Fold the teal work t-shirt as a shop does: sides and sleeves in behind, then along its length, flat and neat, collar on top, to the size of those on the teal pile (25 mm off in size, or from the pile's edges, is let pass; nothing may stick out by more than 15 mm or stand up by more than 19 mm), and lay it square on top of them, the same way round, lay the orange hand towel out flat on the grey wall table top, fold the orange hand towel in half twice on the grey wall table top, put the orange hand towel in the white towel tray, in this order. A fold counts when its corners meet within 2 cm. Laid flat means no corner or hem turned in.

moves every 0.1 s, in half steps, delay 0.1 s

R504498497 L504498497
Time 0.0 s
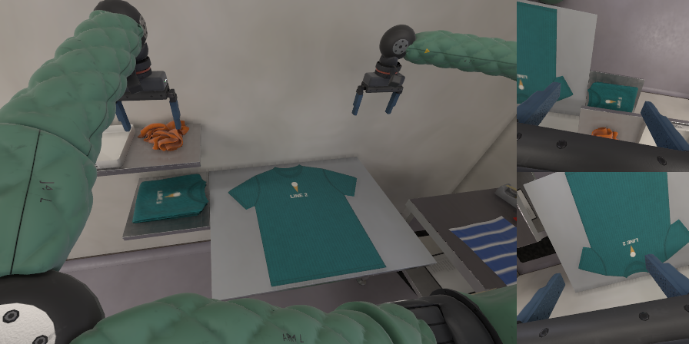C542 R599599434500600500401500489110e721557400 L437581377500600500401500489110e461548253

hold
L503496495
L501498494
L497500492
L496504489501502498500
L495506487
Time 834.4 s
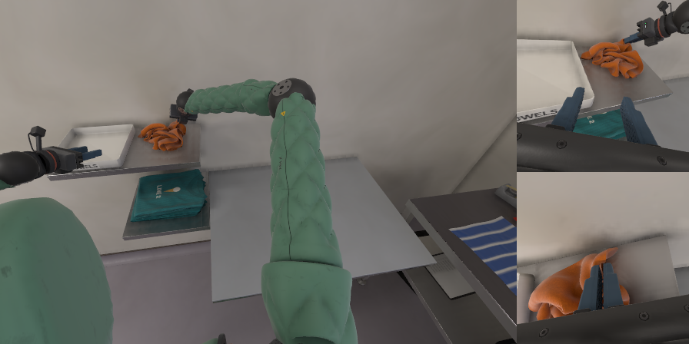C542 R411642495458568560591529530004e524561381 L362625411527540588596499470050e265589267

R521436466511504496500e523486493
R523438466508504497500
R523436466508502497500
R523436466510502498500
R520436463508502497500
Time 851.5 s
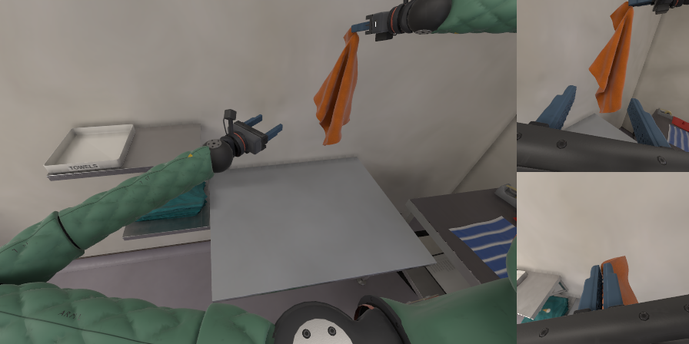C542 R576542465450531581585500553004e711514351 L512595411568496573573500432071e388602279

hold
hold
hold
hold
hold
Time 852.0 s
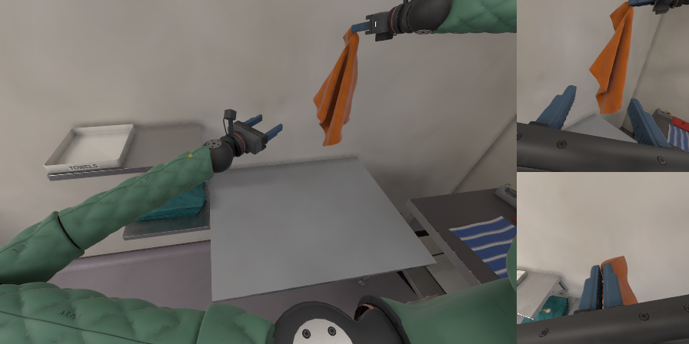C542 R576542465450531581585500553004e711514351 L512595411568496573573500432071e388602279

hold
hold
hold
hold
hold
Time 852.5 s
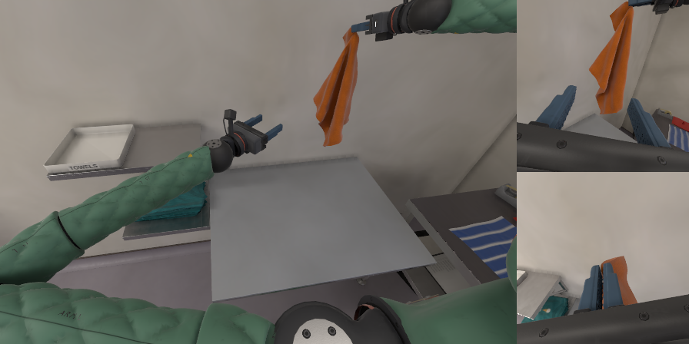C542 R576542465450531581585500553004e711514351 L512595411568496573573500432071e388602279

hold
hold
hold
hold
hold
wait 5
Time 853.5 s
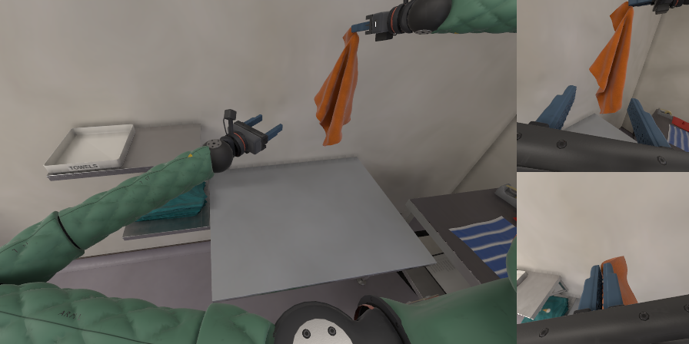C542 R576542465450531581585500553004e711514351 L512595411568496573573500432071e388602279

hold
hold
hold
hold
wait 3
R504500495 L504492500497498501500
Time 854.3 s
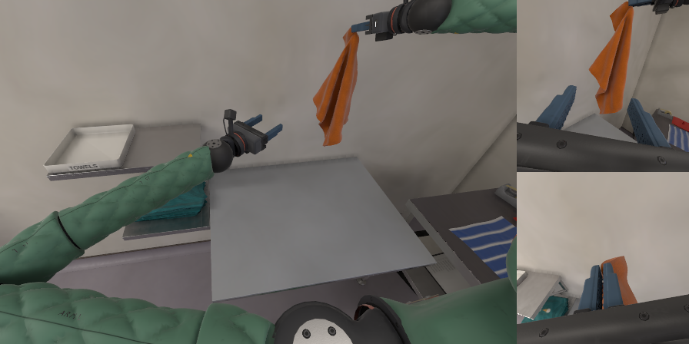C542 R576542465450531581585500553004e711514351 L512595411568496573573500432071e388602279

R505502494500498500500 L506488505495498502500
R506504492 L507484508492496503497
R506506492500496500500 L507484508492496503497
R506506492 L507482508489496504500e507462523
R506506492502496501500 L506484510489494504500e508464526
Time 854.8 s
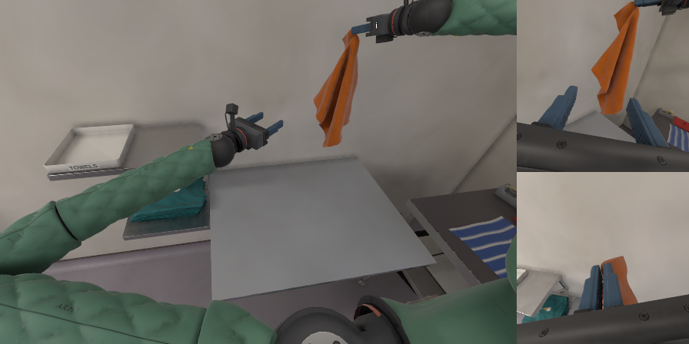C542 R577543464448532580584500554004e712515351 L513592413566501575575497434068e388593282

R504506491502496501500 L507480512488494503500e510452529
R505510489500494500500 L509476518485492504500e512444535
R506512487500494500500 L511472519481490507500e515440538
R509514486500492500500 L514470522479490508500
R507518486502492501500 L517466526474488508497
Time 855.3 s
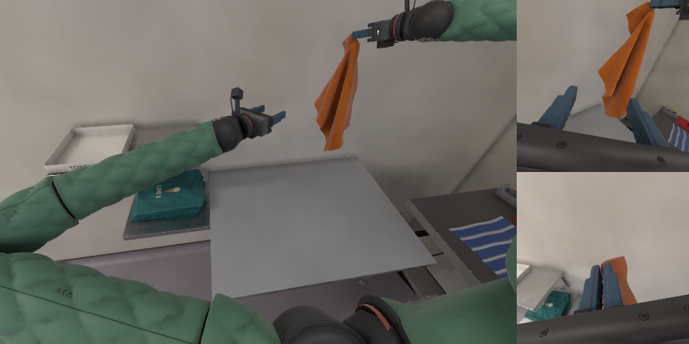C542 R577547462445531578582500558004e716518351 L514587418560514578580491440068e391580287

R508520484501492503500 L518464528472486509497
R510520485499492502500e506516512 L520466527472486509500
R508520484500490500500e503512508 L520468527472486509500
R506520483500490500500e504514511 L518470526473486510500
R505520485500490500500e506518512 L517472526473486510500
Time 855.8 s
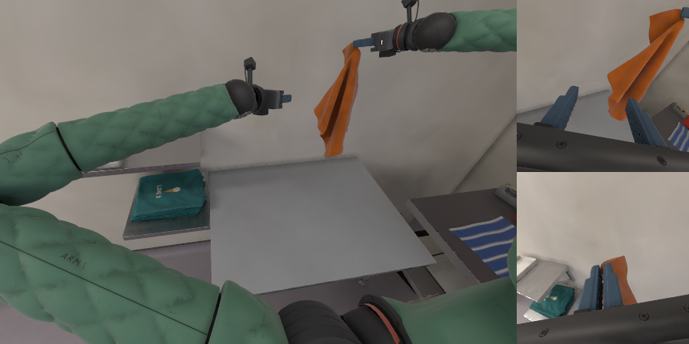C542 R579553459439531573577501564004e720523352 L519580426549538578587484453065e399558298

R507518486502490501500e506516510 L519474525472488509500
R509518486502492501500 L521476525472488507497
R510518485500492500500 L523478526474486508500
R508520484500492500500 L524480525473486510500
R510518485499490502500 L523484522472486509497e561438558
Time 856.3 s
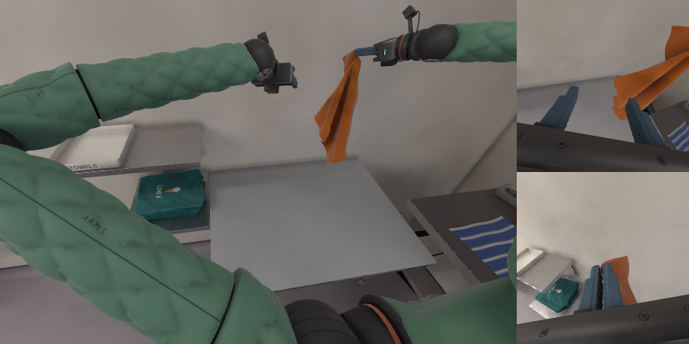C542 R580558456434530569572500569004e724526351 L523574433537560571593481468062e411540309

R509518486499490502500 L522488524472486509500e564442557
R507518486502490501500 L522490524472486509500e564450561
R505518485502492501500 L523492522472486507500e563458563
R505516485500492500500 L525496523473486505500e563464563
R506514487500490500500 L524500520475486501500e558476560
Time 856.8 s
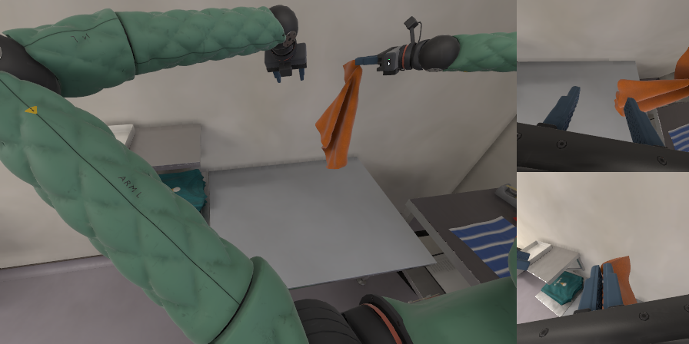C542 R582564453429529564567501574004e728530351 L529572440524578557597481485061e426527320

R504514486500490500500 L525500518472486498500e555484561
R504516486500492500500 L525500518471486495500e555488561
R502516486500492500500 L526500519473486496500
R504514486500490500500 L526500519473486496500
R504514486502490501500 L527500517473486496500
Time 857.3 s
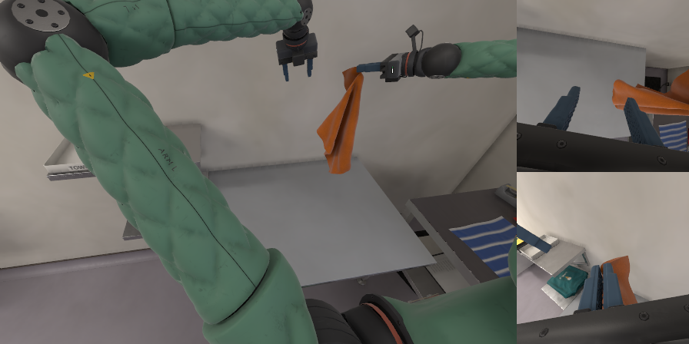C542 R583568450424529558561501579004e729529348 L536573446520590539597477502061e439523333

R502514486502492501500 L529500518473486496500
R504516486500492500500 L529498518474486494500e558502560
R504512486500492500500 L531500519474486494500e561504562
R502512486500490500500 L530500516473486496500e561510562
R502514487500490500500 L530500516471486495500e562516565
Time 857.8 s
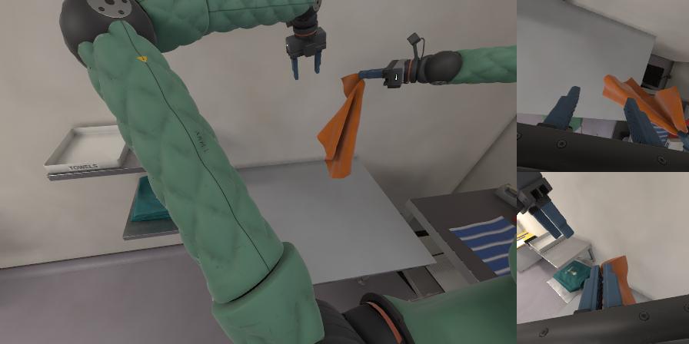C542 R585573448420529552554500584004e729526346 L544574452520596517595476521061e452522345

R502512487500492500500 L530500516474486494500e562520565
R502514487500492500500 L532500517474486494500e563522563
R503514488500492500500 L535504519473486496500e567526565
R503512488500492500500 L535502519473486496500e567528565
R504512486500490500500 L536502517473486496500e561544568
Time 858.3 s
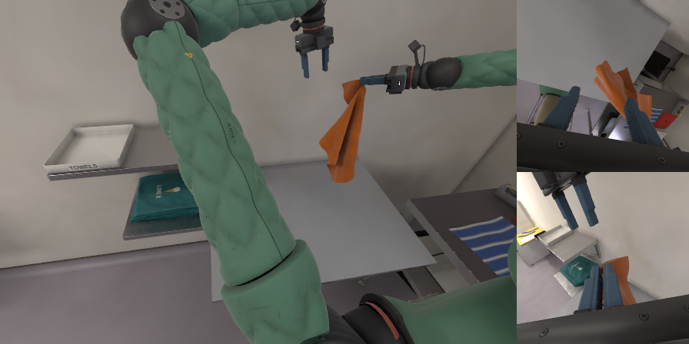C542 R586577446416528546548501588004e727522344 L554574457523597495590480539061e466525358

R503512488500490500500e486498516 L536502517474486494500e555558570
R502512487500492500500e491508518 L534504516472486493500e560560570
R501510489500492500500e491508518 L533504515476486495500
R501506489502492501500e490504517 L528504511479488497500
R500504491 L522500506484492497500
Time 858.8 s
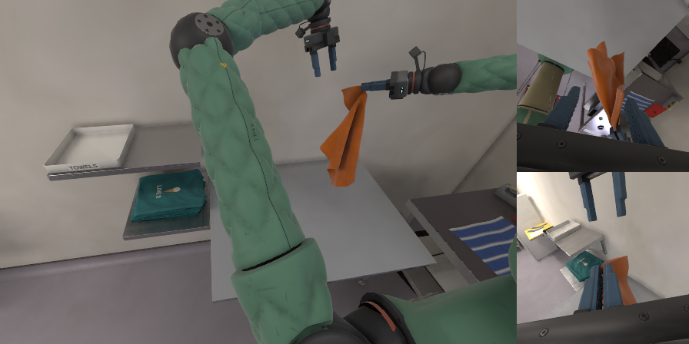C542 R588581444412528539541501591004e728523344 L563576463529593476584488553061e477534369

R500502491500496500500 L514500502490494498500e537542539
L506498501495496497500e527538533
Le523528526
hold
hold
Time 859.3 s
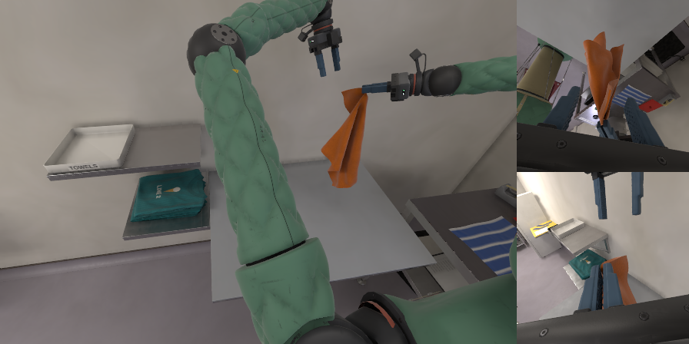C542 R588582443412528537539501592004e727522344 L566576464532590470581490557061e479538372

hold
hold
hold
R495496497 L495498496
hold
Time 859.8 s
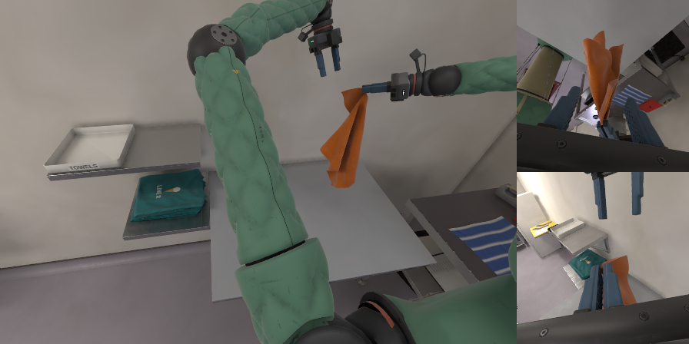C542 R588582443412528537539501592004e727522344 L567577464531590471581490557061e479538372

hold
hold
hold
hold
Re500522522
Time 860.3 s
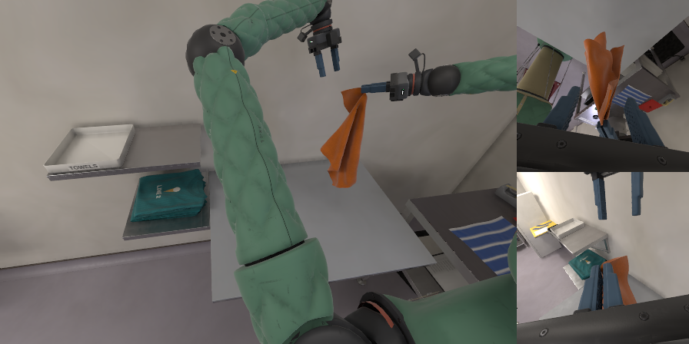C542 R588582443412528537539501592004e727522344 L566577464532590471581490557061e479538372

Re510536527
Re511538527
Re508534526 L497496496
Re505534527
hold
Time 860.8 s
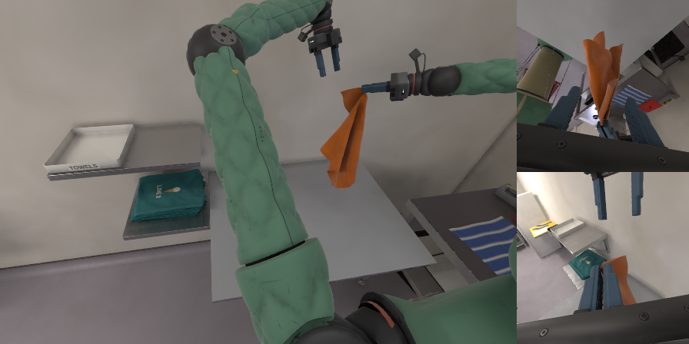C542 R588582443412528537539501592004e732531346 L566577464532590471581490557061e479538372

Re504530524
hold
Re506534525
hold
hold
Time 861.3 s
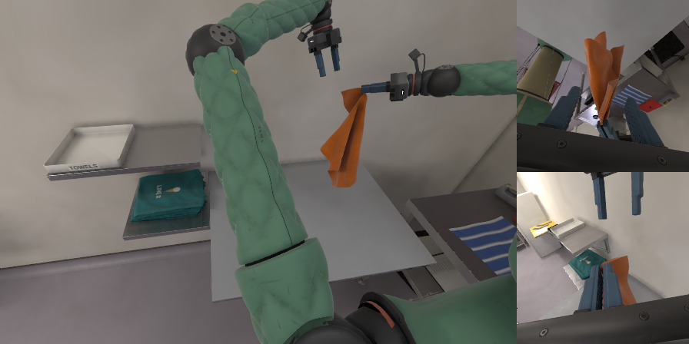C542 R588582443412528538539501592004e735536348 L566576464532590471581490557061e479537372

hold
hold
hold
hold
hold
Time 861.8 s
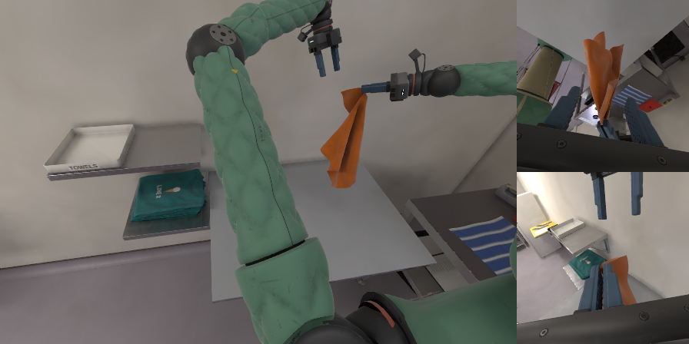C542 R588582443412528537539501592004e735536348 L566577464532590471581490557061e479537372

hold
hold
hold
hold
hold
